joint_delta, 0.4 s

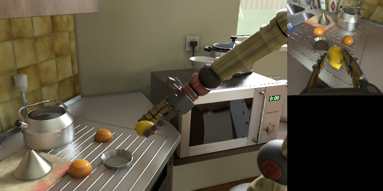R joints 21 -27 21 134 70 41 66, 457 23 84, 63 42 -65, 62 -78 10, 56. Torso joints 38. Camera 53 769 505, 46 -82 -34, -87 -49 0

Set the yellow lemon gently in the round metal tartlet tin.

R368543517453533481483498
